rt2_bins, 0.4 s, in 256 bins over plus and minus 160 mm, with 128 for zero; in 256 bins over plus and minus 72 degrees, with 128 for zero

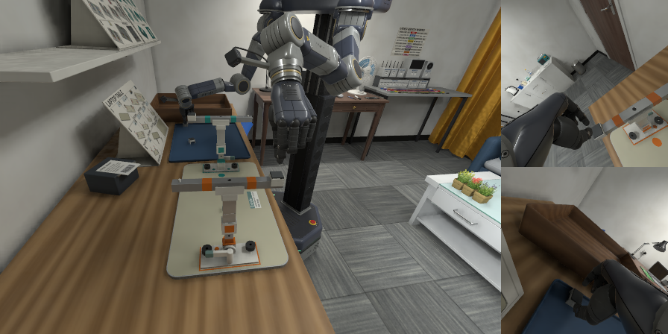R 437 -484 843, -10 -18 -98, -47 -86 21, 22, tips 15 21 124, 15 72 125, 6 43 74, -10 40 66, -21 40 59. L 672 460 1089, 0 2 -100, -52 -86 -2, 0, tips 15 -37 124, 16 -57 125, 6 -44 74, -10 -40 66, -22 -39 59. Base. Camera 987 728 1298, -57 -64 -51, -77 64 5

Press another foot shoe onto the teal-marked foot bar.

0 128 128 115 128 128 128 196 128 128 128 128 128 128 128 128 128 128 128 128 128 128 128 128 128 128 128 128 128 254 128 128 128 128 128 128 128 128 128 128 128 128 128 128 128 128 128 128
